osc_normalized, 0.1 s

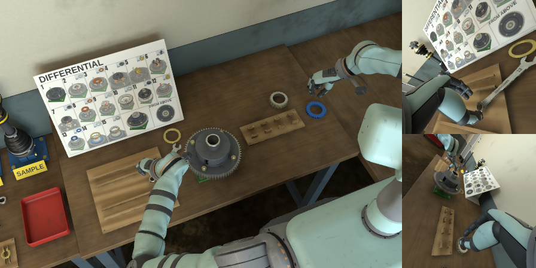R 473 -229 203, 0 0 -100, 58 82 0, 0, tips 12 30 105, 13 48 106, 5 37 63. L 480 327 48, 2 2 -100, -79 -61 -3, 36, tips 13 -15 104, 17 -64 105, 3 -64 105. Base. Camera -87 366 1180, 49 -18 -85, -37 -93 -1

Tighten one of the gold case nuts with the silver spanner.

[0.000, 0.000, 0.000, 0.000, 0.000, 0.000, 1.00, 0.000, 0.000, 0.000, 0.000, 0.000, 0.000, 0.000, 0.000, 0.000, -0.002, 0.000, -0.017, 0.000, 0.000, 0.000, 0.11, 0.000, 0.000, 0.000, 0.000, 0.000, 0.000, 0.000, 0.000, 0.000, 0.000, 0.000, 0.000]
